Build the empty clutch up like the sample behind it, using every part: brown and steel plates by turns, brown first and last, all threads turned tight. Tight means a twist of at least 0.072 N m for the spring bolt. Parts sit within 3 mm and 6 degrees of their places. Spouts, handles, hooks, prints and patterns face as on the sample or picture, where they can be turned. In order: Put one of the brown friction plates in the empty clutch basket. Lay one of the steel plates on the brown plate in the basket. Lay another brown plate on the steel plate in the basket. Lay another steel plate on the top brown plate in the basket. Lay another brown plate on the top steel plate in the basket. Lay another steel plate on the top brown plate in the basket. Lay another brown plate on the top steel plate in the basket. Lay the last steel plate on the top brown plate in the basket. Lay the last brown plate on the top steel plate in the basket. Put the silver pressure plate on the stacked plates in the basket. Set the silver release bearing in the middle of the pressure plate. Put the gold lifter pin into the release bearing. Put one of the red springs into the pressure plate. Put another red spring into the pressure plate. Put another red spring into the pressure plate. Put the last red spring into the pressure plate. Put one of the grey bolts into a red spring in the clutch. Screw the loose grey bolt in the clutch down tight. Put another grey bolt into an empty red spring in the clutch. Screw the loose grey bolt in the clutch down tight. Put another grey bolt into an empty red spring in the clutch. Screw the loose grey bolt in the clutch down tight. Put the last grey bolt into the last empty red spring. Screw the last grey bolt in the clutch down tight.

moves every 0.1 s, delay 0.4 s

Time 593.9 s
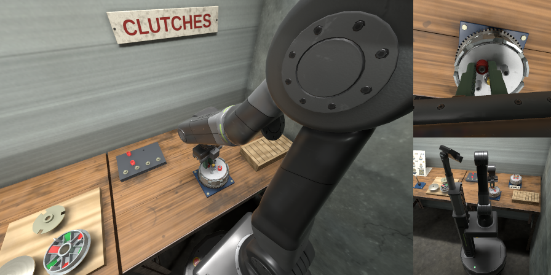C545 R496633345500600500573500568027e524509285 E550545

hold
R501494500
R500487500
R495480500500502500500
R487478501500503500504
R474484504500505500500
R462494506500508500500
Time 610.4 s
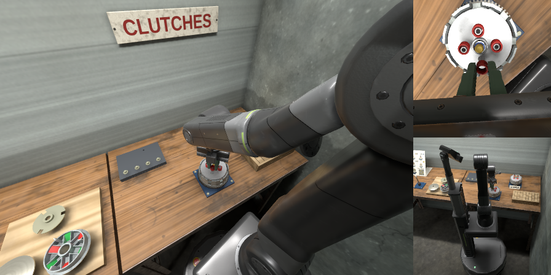C545 R501626337499600500595501470017e533507274 E550545

hold
R500500500
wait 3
R501501499
R501503498
R501506498500500499500
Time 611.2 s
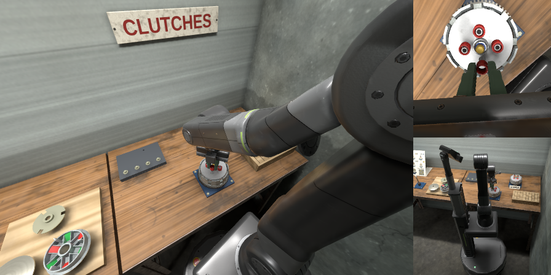C545 R501626337500600500595501470017e532507275 E550545

R500509498
R500511498
R501510499
R501508500
R501505500500500500510
R501502500500500500509
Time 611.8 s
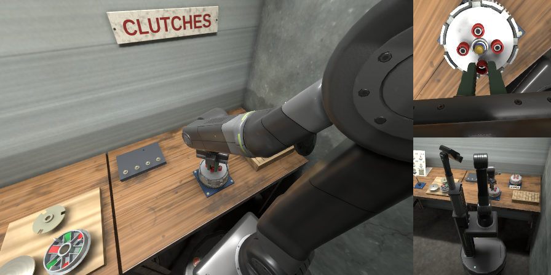C545 R501629337500600500595500470017e531507276 E550545

hold
hold
hold
hold
hold
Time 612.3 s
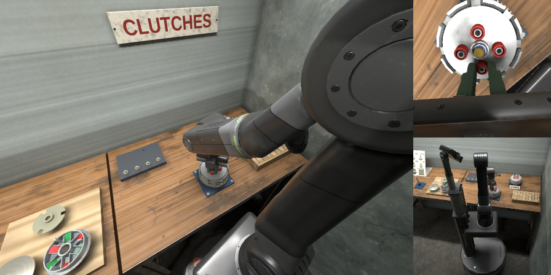C545 R501633336501600500595500470020e529507279 E550545

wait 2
R500493499
R499485500500499501495
R494479503500497501500
R485479507500494500500
R471488513500489500500
R459500518500485500500
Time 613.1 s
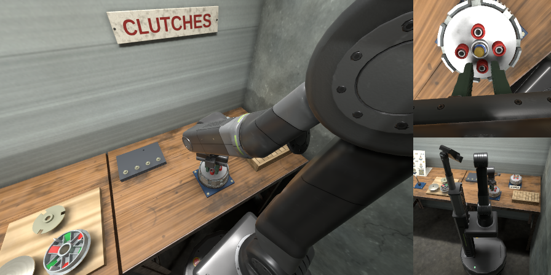C545 R501631336500600500595500470026e529507278 E550545

R449510522500483500500
R445515524500482501500
R444517525500482501500
R444517525500483500500
R443517525500483500500
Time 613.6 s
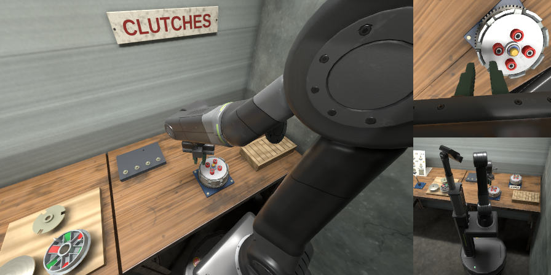C545 R486625343500600500599500489021e526508280 E550545

R444516525500482501500
R448516523500482501500
R454516521501483501500
R469512514501487501500
R485508507500491501500
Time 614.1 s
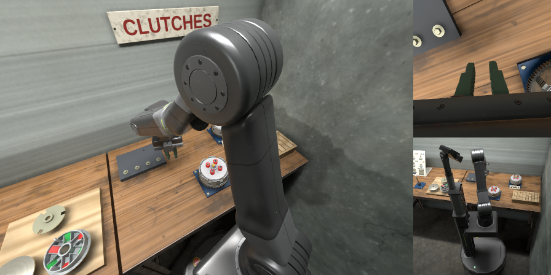C545 R455635357501600500597499522021e502517298 E550545

R496503503500495501500
hold
hold
hold
hold
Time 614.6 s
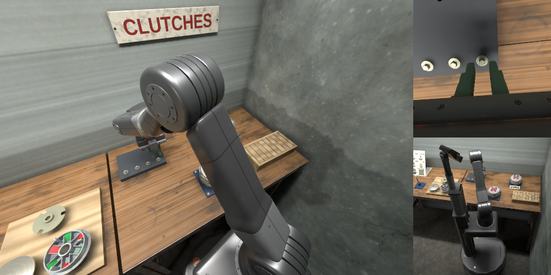C545 R437641365500600500589500546021e486529307 E550545

hold
R502499500
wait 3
R502502499
R502506498
R502511497
R502513497
R501510499500499500500
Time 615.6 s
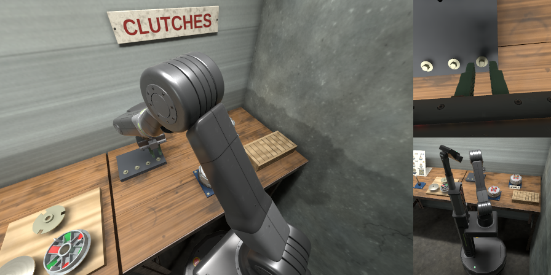C545 R437641366500600500589500546021e486529307 E550545

R501506500
hold
hold
R501499500500500500479
hold
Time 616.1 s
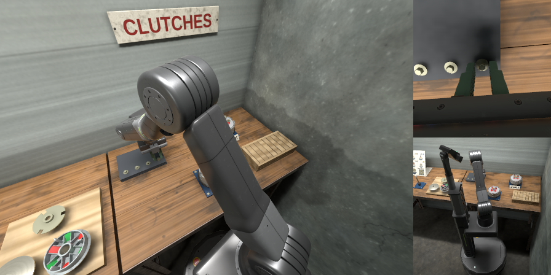C545 R437647365500600500588500547021e485531308 E550545

hold
hold
hold
hold
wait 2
R502491499500497500500
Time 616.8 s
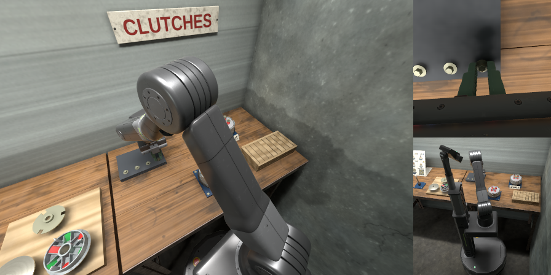C545 R437647365500600500588500547009e484531309 E550545

R502481499500493500500
R503467499500482500500
R506457499500470500500
R516458496500460500500
R526465492500455500500
R539476488500454500500
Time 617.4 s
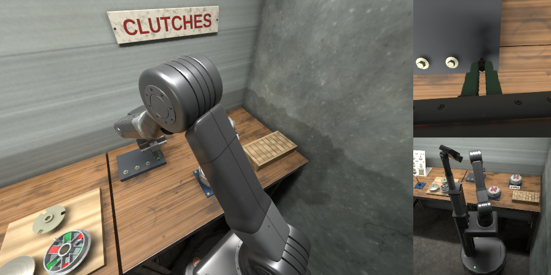C545 R438642364500600500584500554009e486529307 E550545

R549485485500453500500
R555491483500453500500
R557493482500453499500
R558493481500453499500
R558493482500453499500
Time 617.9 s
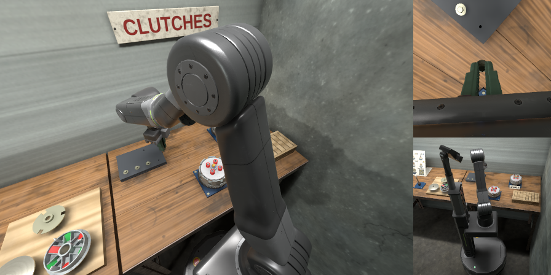C545 R451624360500600500521500598009e500519299 E550545

R558494482500453499500
R557494482500453499500
R554496483500453500500
R550498484500453500500
R539504488500453499500
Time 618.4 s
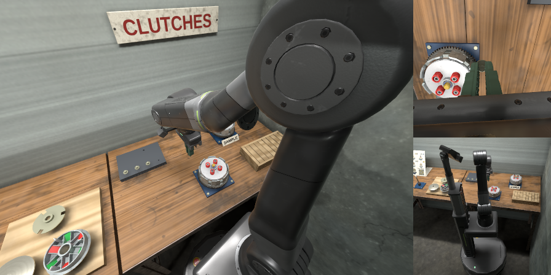C545 R482620350500600500437500578009e520510286 E550545

R528509492500454499500
R515510496500462499500
R506508498500473500500
R502505499500486500500
hold
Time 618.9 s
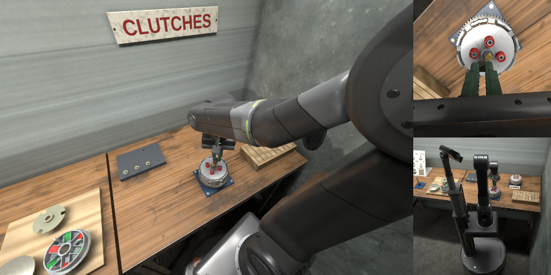C545 R506620342500600500400500500009e534506273 E550545

R500499500500499500500
hold
hold
hold
hold
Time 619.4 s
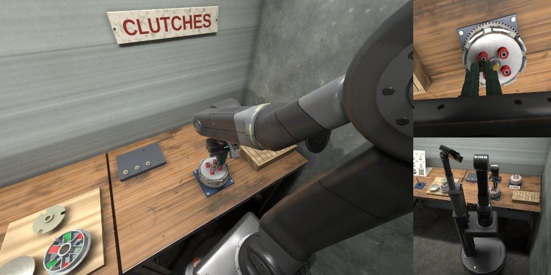C545 R509623341500600500406500467009e534506273 E550545

R501500499
hold
R500500499
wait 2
R501500500
R501501500
R500502500
R500504500501500500500
R500507499
R501508499
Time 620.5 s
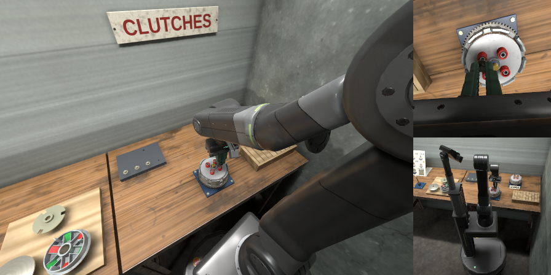C545 R509623341500600500406500467009e534506273 E550545

R501508500
R501507500
R501505499
hold
hold
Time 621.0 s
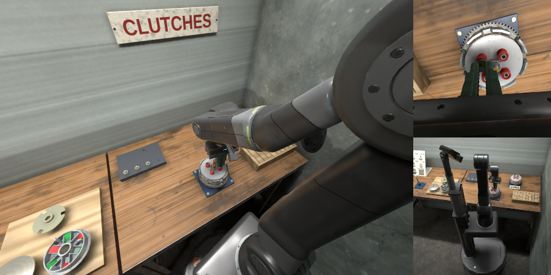C545 R509626341500600500406500467009e533507275 E550545

R501501500500523500500
R501501500500546501500
R501501500500555501500
R501501500500555500500
R501501500500555500500
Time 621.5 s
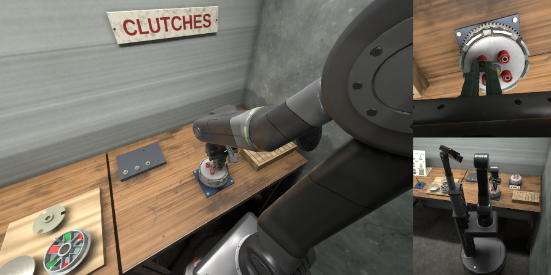C545 R509628341500600500406500467009e532507276 E550545

R501501500500556500500
R501501500500556500500
R501501500500555501500
R501501500500555501500
R501501500500556500500
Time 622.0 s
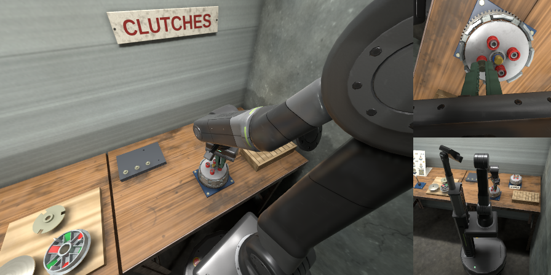C545 R509628341500600501418500558009e532507277 E550545

R501501500500556500500
R501501500500555501500
R501501500500555501500
R501501500500556501500
R501501500500556500500
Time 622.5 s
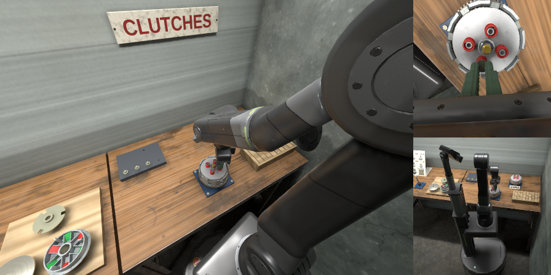C545 R509628341500600501508499600009e532507277 E550545

R501501500500555500500
R501501500500555501500
R501501500500556501500
R501501500500556501500
R501500500500555501500
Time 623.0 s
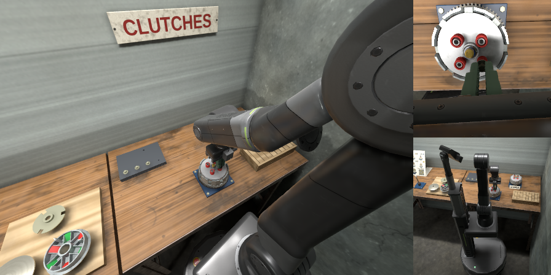C545 R509628341500600501590500543009e532507277 E550545

R501500500500555501500
R501500500500555501500
R501500500500555501500
R501500500500555500500
R501500500500555500500
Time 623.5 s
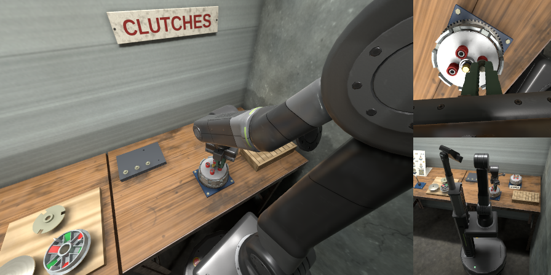C545 R509628341500600501583500445009e532507277 E550545

R501500500500555501500
R501500500500555501500
R501500500500551500510
R501500500500532500507
hold
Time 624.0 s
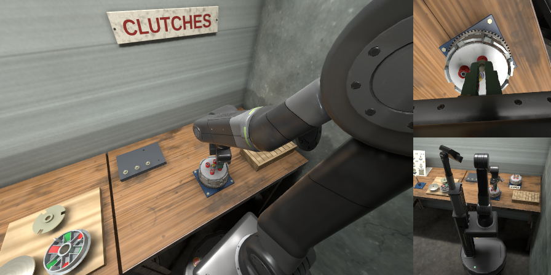C545 R509628341500600500494500400009e532507277 E550545

hold
R500500499500496500500
R500500499500476500500
R501500499500454500500
R501499500500444500500
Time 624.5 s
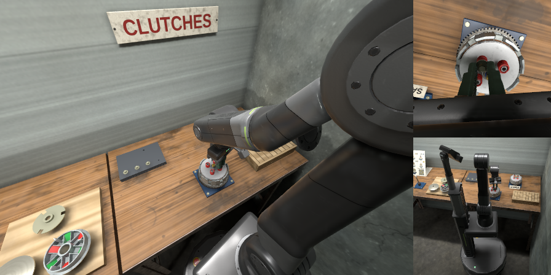C545 R509628341500600500431500427019e532507277 E550545

R501499500500442500500
R501500500500442500500
R501500499501443500500
R500499499501443500500
R501499499500442499500
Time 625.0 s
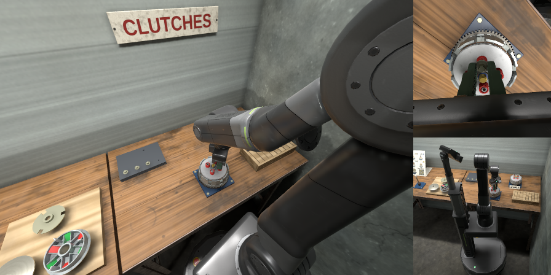C545 R509628341500600500482500402016e532507277 E550545

R501500500500442499500
R501500500500442500500
R501500500500442500500
R501500500500443500500
R500500500500443499500
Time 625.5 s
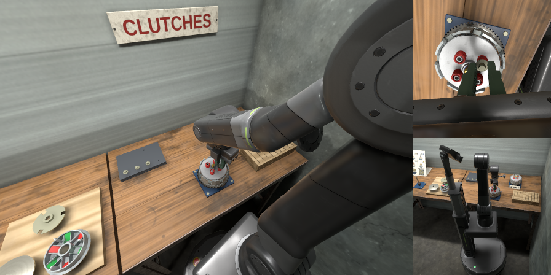C545 R509628341500600501579501438016e532507276 E550545

R500499499500442499500
R501499499500442500500
R501500500500442500500
R501500500500442500500
R501500500500443500500
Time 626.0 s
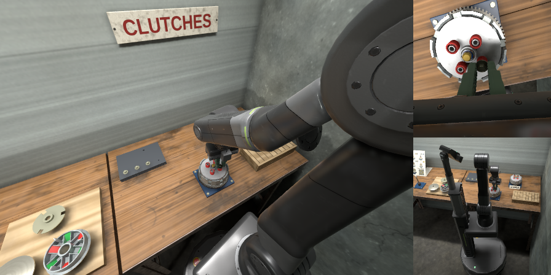C545 R509628341500600500591500541016e532507277 E550545

R501500500501443500500
R500500500501442500500
R500499499500442499500
R501499499500442499500
R501500500500442500500
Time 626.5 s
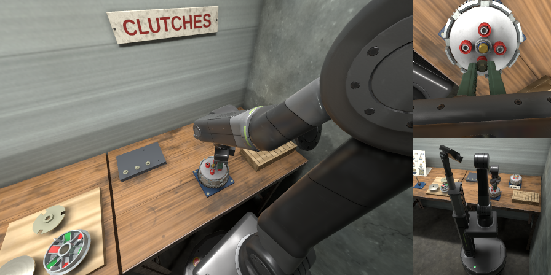C545 R509628341500600500505500600016e532507277 E550545

R501500500500447500484
R501500500500467500500
R501499499500488500500
hold
hold
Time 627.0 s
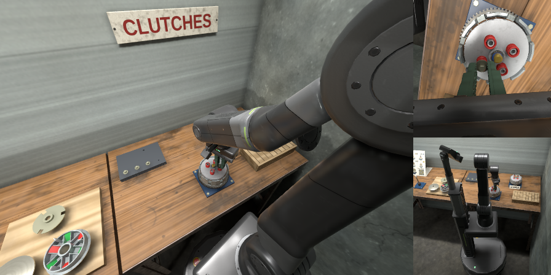C545 R509628341500600500414500550016e532507277 E550545

hold
hold
hold
R501500500500524501500
R501500500500548501500
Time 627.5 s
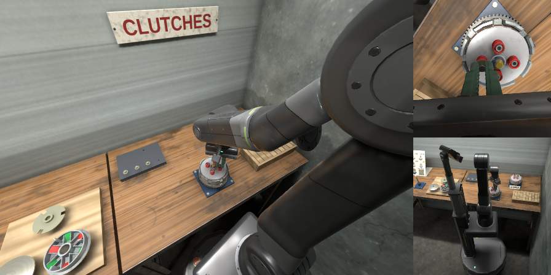C545 R509628341500600500403500523009e532507277 E550545

R501500500500557500500
R501500500500558500500
R501500500500558500500
R501500500500558500500
R501500500500557500500
R501500500500557500500
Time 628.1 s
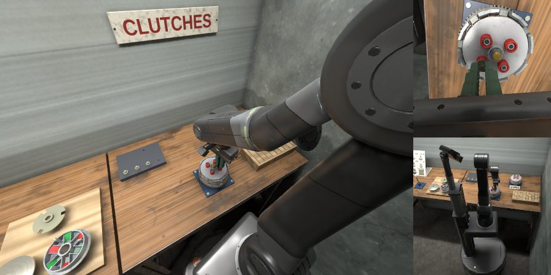C545 R509628341500600500439500579009e532507277 E550545

R501500500500558501500
R501500500500558501500
R501500500500558500500
R501500500500558500500
R501500500500558501500
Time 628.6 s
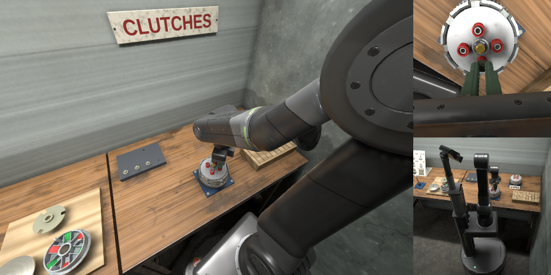C545 R509628341500600500542500591009e532507277 E550545

R501500500500557501500
R501500500500557500500
R501500500500558500500
R501500500500558501500
R501500500500558501500
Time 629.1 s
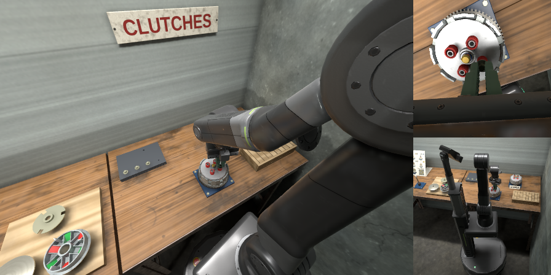C545 R509628341500600500600500504009e532507277 E550545

R501500500500558500500
R501500500500557500500
R501500500500557500500
R501501500500558501500
R501501500500558501500
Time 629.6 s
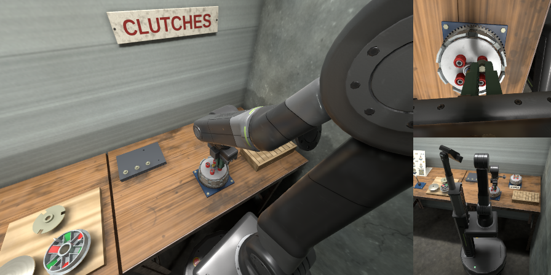C545 R509628341500600500550500413009e532507277 E550545

R501501500500554500510
R501500500500534500507
hold
hold
R500500499500496500500
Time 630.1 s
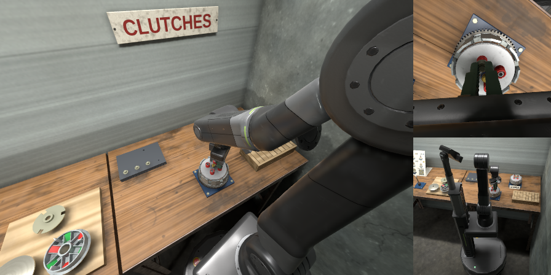C545 R509628341500600500447500415009e532507277 E550545

R500500499500476500500
R501500499500454500500
R501500500501444500500
R501500500501442500500
R501500499500442499500
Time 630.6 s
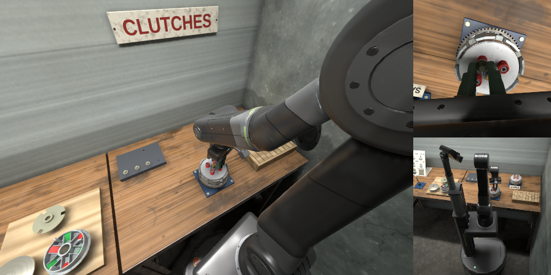C545 R509629341500600500437500423016e532507277 E550545

R501500499500443499500
R500500500500443500500
R501499500500442500500
R501499500500442500500
R501500499500442500500
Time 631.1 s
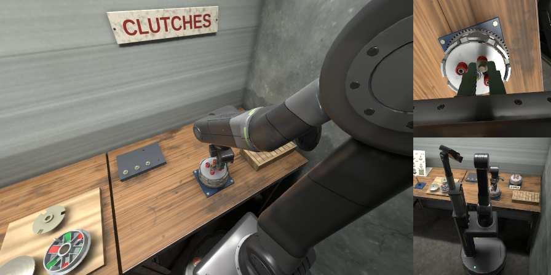C545 R509629341500600501536500407016e532507277 E550545

R501500499500442499500
R501500500500442499500
R500500500500443500500
R501500500500443500500
R501499499500442500500
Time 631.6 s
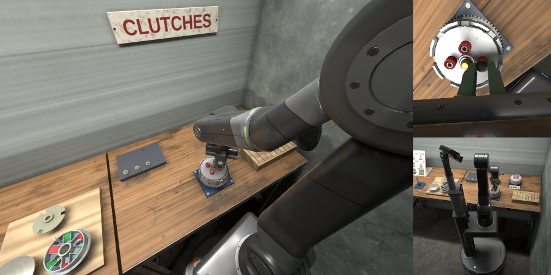C545 R509629341500600500599500488016e532507277 E550545

R501499499500442500500
R501500500501442500500
R501500500501443500500
R500500500500443499500
R500500500500442499500
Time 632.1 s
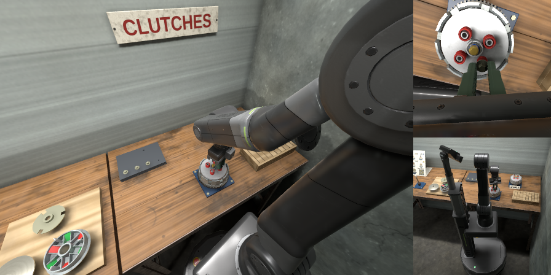C545 R509629341500600500556500583016e532507277 E550545

R501500499500442500500
R501499499500442500500
R501499500500442500500
R501500500500446500484
R501500500501467500500
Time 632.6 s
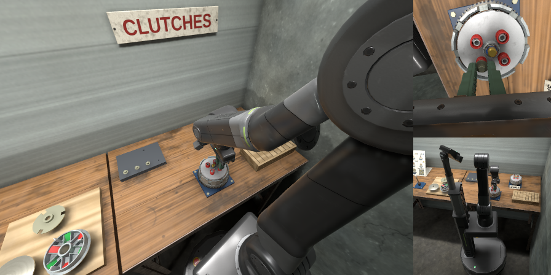C545 R509629341500600500453500588016e532507277 E550545

R501500499501489500500
R501499499500498500500
hold
hold
hold
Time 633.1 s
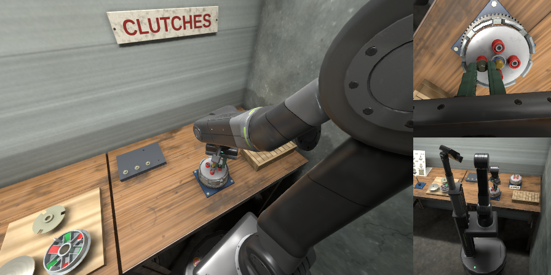C545 R509629341500600501403500523016e532507277 E550545

hold
hold
hold
hold
hold
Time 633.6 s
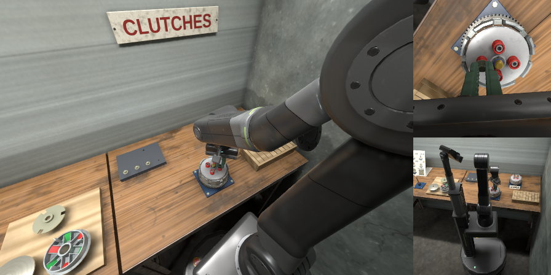C545 R509629341500600501403500523009e532507277 E550545

R501500500500525500500
R501500500500549500500
R501500500500557501500
R501500500500557501500
R501500500500558500500
R501500500500558500500
R501500500500557501500
R501500500500557501500
